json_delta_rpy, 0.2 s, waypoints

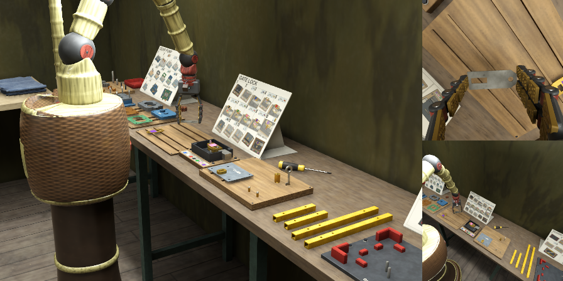R 509 299 88, -1 1 -100, -93 37 1, 79. Base. Camera -19 -1983 801, 25 91 -33, 96 -27 -1

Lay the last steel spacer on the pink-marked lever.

{"arm": {"position": {"x": 11.0, "y": -64.3, "z": -0.8}, "rotation": {"roll": -0.6, "pitch": -0.4, "yaw": -14.0}, "grip": 0.51}, "base": {"forward": 0.1, "left": -0.1, "turn_left": 0.0}}
